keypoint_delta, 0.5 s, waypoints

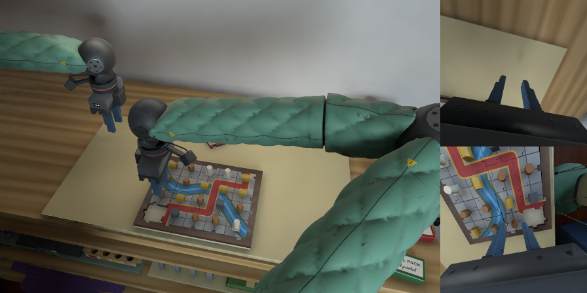R -134 659 533, 0 100 0, -20 0 -98, 34. L -286 638 734, 1 100 0, 20 0 98, 34. Camera 733, 1 70 71, 100 -2 0

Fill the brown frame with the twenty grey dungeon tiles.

R553492590485501500513501498 L500500500500501501501501501
